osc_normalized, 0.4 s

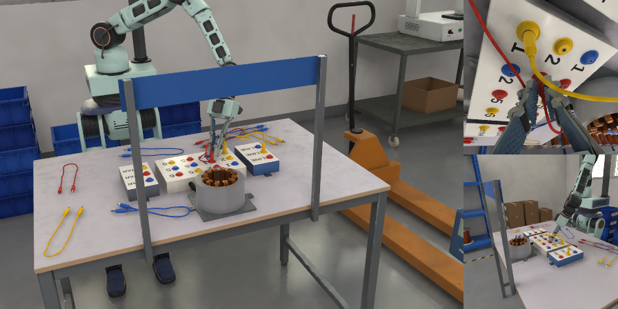R 538 252 881, 33 -38 -87, 75 66 0, 12. Base. Camera 1983 -203 1546, -86 31 -41, 35 94 -3

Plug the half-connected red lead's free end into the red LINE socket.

[-0.001, 0.005, 0.002, 0.000, 0.000, 0.000, 0.65, 0.000, 0.000, 0.000]
